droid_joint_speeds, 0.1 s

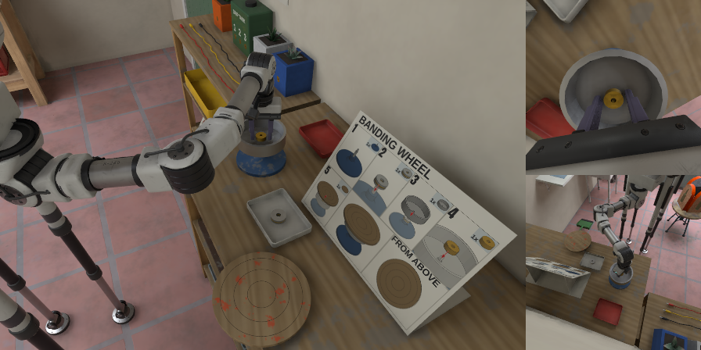R joints 17 98 -86 81 -82 96 -18, 772 240 100, -1 -1 -100, -99 12 1, 41. Torso joints 569. Base. Camera 680 -591 766, 8 70 -71, 99 -12 0

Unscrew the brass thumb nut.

[0.00, 0.00, -0.01, 0.00, 0.00, 0.00, -0.03, 0.99, 0.000, 0.000, 0.000, 0.00]
